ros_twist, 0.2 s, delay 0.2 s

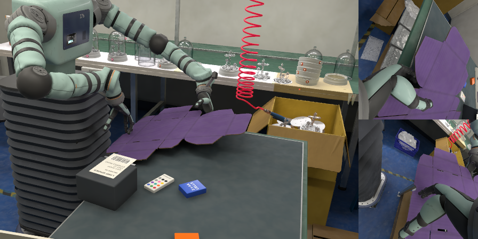R 327 -152 838, -17 -29 -94, 49 81 -34, 81, tips 13 -11 103, 18 89 104, 3 90 105. L 601 12 883, -14 -99 -7, -53 1 85, 54, tips 13 -6 105, 18 -72 105, 4 -73 105. Base. Camera 899 -1275 1416, -26 88 -39, 95 30 4

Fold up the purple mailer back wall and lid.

right_twist: {linear: {x: 0.077, y: -0.001, z: 0.112}, angular: {x: 0.00, y: 0.00, z: 0.00}}
right_gripper: {position: 0.081}
right_thumb: {thumb_x: 0.000, thumb_y: 0.000, thumb_z: 0.000}
right_index: {index_x: 0.000, index_y: 0.000, index_z: 0.000}
right_middle: {middle_x: 0.000, middle_y: 0.000, middle_z: 0.000}
left_twist: {linear: {x: 0.000, y: 0.000, z: 0.000}, angular: {x: 0.00, y: 0.00, z: 0.00}}
left_gripper: {position: 0.054}
left_thumb: {thumb_x: 0.000, thumb_y: 0.000, thumb_z: 0.000}
left_index: {index_x: 0.000, index_y: 0.000, index_z: 0.000}
left_middle: {middle_x: 0.000, middle_y: 0.000, middle_z: 0.000}
cmd_vel: {linear: {x: 0.000, y: 0.000}, angular: {z: 0.00}}
